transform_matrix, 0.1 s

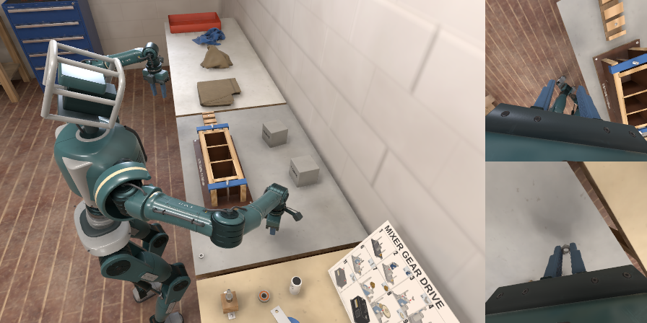R 486 -380 57, 0 0 -100, -73 -68 -1, 16. L 377 404 296, 1 2 -100, 56 -83 -1, 42. Base. Camera -3 -907 1065, 40 62 -68, 84 -54 1
right matrix: 0.680 -0.733 0.005 0.486 -0.733 -0.680 0.003 -0.380 0.001 -0.005 -1.000 0.057; gripper: 0.016
left matrix: 0.827 0.562 0.011 0.377 0.562 -0.827 0.016 0.404 0.018 -0.007 -1.000 0.296; gripper: 0.042
base: 0.000 0.000 0.000

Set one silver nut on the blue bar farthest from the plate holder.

right matrix: 0.763 -0.647 0.004 0.486 -0.647 -0.763 0.003 -0.367 0.002 -0.005 -1.000 0.079; gripper: 0.000
